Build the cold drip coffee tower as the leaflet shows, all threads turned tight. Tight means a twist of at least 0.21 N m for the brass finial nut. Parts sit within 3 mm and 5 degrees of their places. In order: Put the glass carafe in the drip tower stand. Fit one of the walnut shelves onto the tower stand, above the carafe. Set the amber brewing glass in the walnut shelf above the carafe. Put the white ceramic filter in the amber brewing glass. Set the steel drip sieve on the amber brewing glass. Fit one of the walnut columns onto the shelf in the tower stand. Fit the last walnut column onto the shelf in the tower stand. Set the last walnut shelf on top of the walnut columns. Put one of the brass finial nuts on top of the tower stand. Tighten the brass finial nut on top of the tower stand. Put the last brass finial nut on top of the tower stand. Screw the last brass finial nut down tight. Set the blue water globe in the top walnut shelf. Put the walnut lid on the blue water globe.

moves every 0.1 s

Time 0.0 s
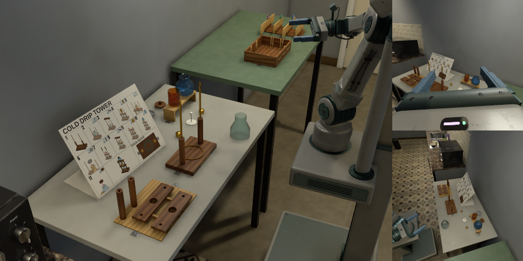C535 R599672673400508502501483598110e653637589

hold
R500498500
R500492500e500492500
R500484500e500483500
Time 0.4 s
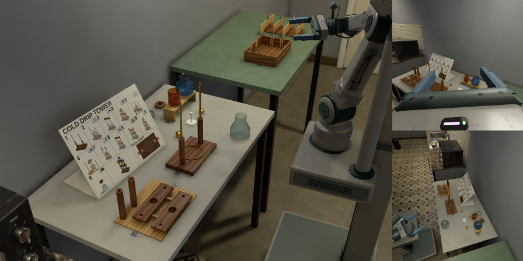C535 R599670673400508502501483599110e653636589

R500477500e500478499
R500474500e501479498
R500474500e501479498
R500478500e500478500
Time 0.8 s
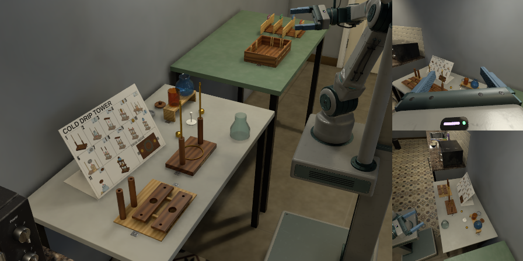C535 R599659673400508502501483598110e653627588

R500479500e499478501
R500478500e500478500
R500478500e500478500
R500480500e500478501
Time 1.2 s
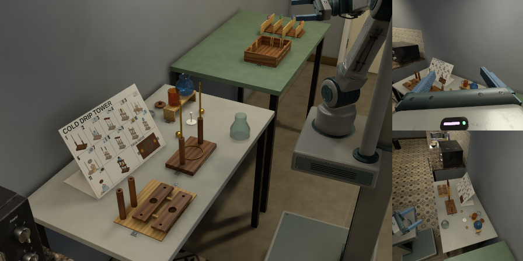C535 R599650673400508502501483598110e653618588

R500485500e499478503
R500491500e499485503
hold
hold
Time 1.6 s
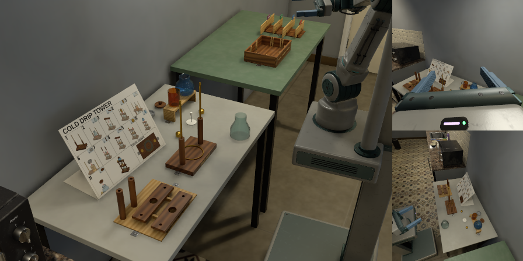C535 R599647673400508502501483599110e653611589

R500500500
hold
hold
B494500500
B480500500
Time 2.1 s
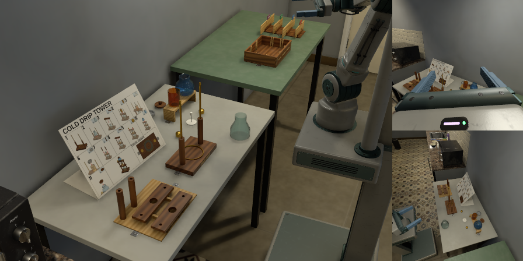C535 R599647672400509502501483599110e653611589

B464500501
B452500501
B448500501
B452500501
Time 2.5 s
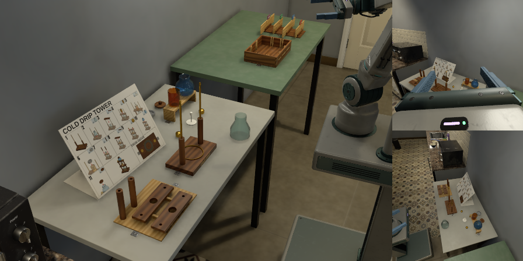C535 R618647664400508502501483598110e670611582

B464500501
B481500500
hold
hold
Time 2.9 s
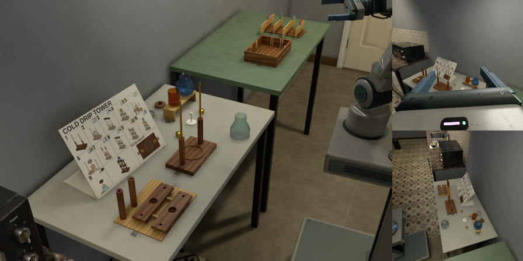C535 R625647662400508502501483599110e679611578

hold
hold
hold
hold
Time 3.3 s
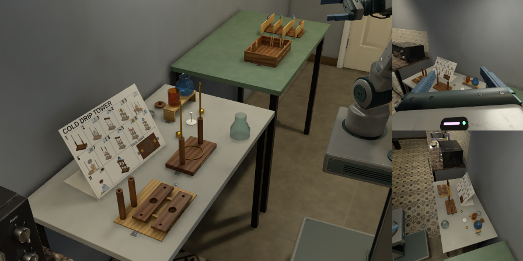C535 R624647662400508502501483599110e679611578

hold
hold
R498499502
R494497504500500499500
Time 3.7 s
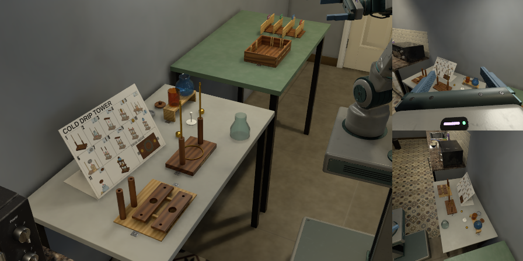C535 R624647662400508502501483599110e679611578

R487494508500500497500
R480491513500500496500
R470487520500500495500
R464486525500500494500
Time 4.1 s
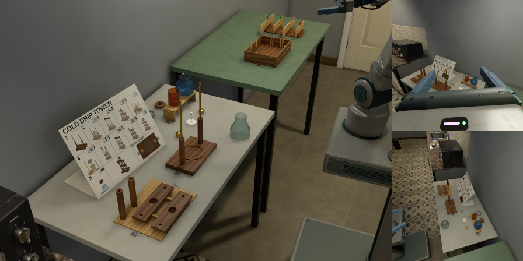C535 R614643669401515502499483599110e678610582

R461488525502499492500
R462494522505497491500
R467505516510494491500
R472518510515491490495
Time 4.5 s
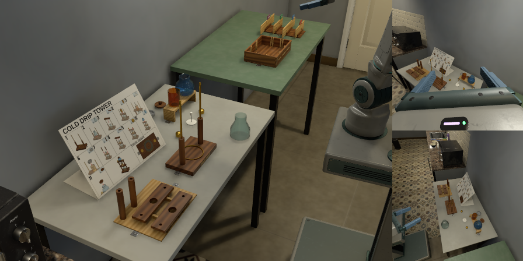C535 R599642677404528497490474596110e673608592

R478532503520489489500
R481541498523486488500
R484546496525485488500
R485548496526484487495
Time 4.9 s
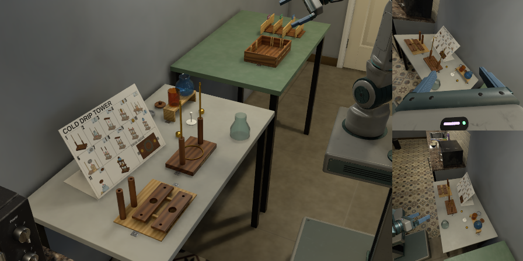C535 R591660677412546491465448578100e669607600

R487549496526484487500
R486549496526484487497
R486549497526484487500
R486549497526484487497
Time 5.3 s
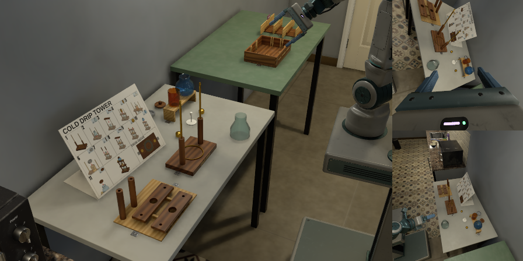C535 R585680675425566493438434543094e665607606

R487548497526484487500
R487548497526484487500
R486547498526484487500
R486547499526484487495
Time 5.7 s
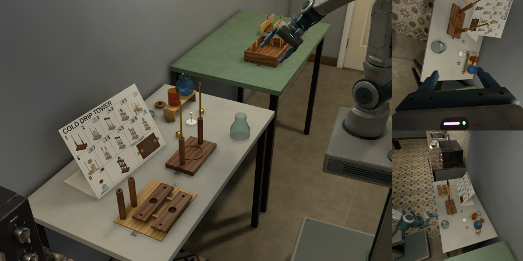C535 R580701674439579504421439501089e660607610

R486546499526484487500
R486545500526485487497
R486546500526485487500
R486545500525484488500
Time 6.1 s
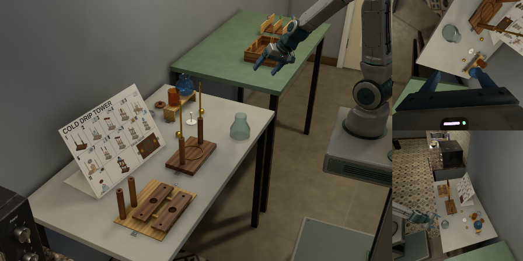C535 R573720674452585522415462463086e650608617

R485545499525484488500
R486544497525486489496
R484543492523488491500e451517508
R485542487519491494500e449520506
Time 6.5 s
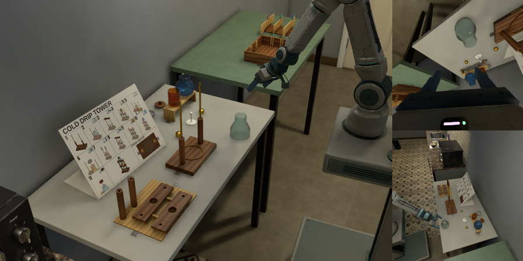C535 R567739672459581541422492438082e633614624

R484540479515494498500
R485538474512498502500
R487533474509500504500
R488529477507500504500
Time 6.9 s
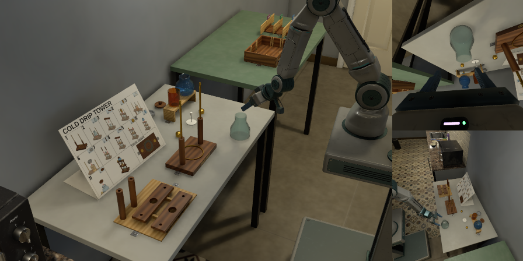C535 R561754661455573552424500435082e612625625

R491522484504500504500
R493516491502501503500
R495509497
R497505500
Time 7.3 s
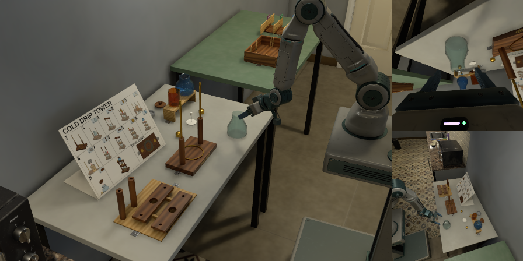C535 R558760658454570555424500435082e602632625

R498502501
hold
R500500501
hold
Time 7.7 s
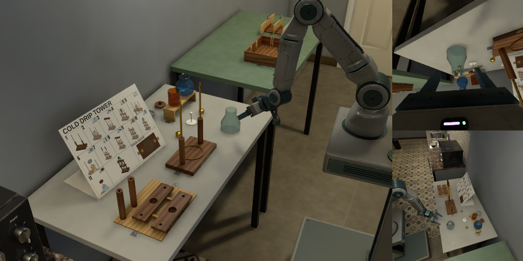C535 R558760658453570555424500435082e602633625

hold
hold
R498500502500499500500
R496501506
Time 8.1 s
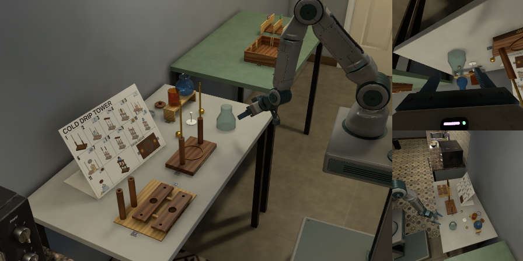C535 R557760659453570554424500435082e602633626

R491503512500498500500
R487505518500496500500
R483506523500495500500
R481507526500494500500
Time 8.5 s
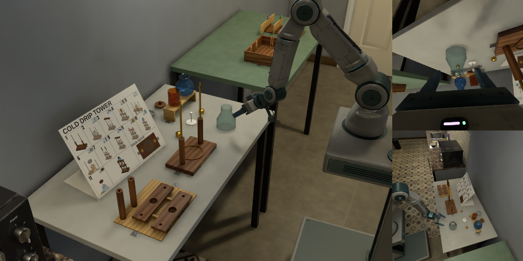C535 R551763667450570552428500431082e601635631

R480507526500494500500
R481508526500495500500
R481509523500496500500
R483512519500497500500
